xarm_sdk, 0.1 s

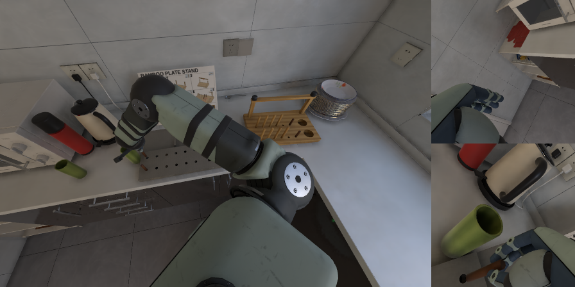R 610 -76 907, 0 0 -100, 99 -16 0, 4, tips 12 31 104, 20 49 105, 5 47 104, -8 35 48. L 411 457 1154, 0 0 -100, -82 -58 0, 81, tips 13 10 103, 18 -89 104, 3 -89 105, -11 -90 102. Base. Head -48 56. Camera 102 -51 1501, 37 -41 -83, -74 -67 0
right.set_servo_cartesian([609.7, -76.3, 906.9, -179.8, 0.1, 80.9])
right.set_gripper_position(47)
right.move_thumb(11.9, 30.7, 103.7)
right.move_index(20.3, 48.8, 105.2)
right.move_middle(5.1, 46.8, 104.3)
right.move_ring(-8.1, 34.7, 47.8)
left.set_servo_cartesian([410.9, 457.0, 1153.9, -179.7, -0.1, -54.7])
left.set_gripper_position(850)
left.move_thumb(12.7, 10.3, 103.3)
left.move_index(17.7, -89.0, 104.3)
left.move_middle(3.3, -89.5, 105.3)
left.move_ring(-10.6, -90.1, 102.1)
base.move(0.0, 0.0, 0.0)
head.move(-48.0, 56.5)

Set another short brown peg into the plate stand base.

right.set_servo_cartesian([607.8, -80.8, 915.0, -179.9, 0.1, 80.9])
right.set_gripper_position(0)
right.move_thumb(13.0, 36.3, 101.9)
right.move_index(19.2, 44.1, 103.5)
right.move_middle(5.0, 45.5, 103.5)
right.move_ring(-9.1, 35.7, 47.8)
left.set_servo_cartesian([410.8, 457.1, 1153.8, -179.7, 0.0, -54.7])
base.move(0.0, 0.1, 0.0)
head.move(-47.8, 56.5)
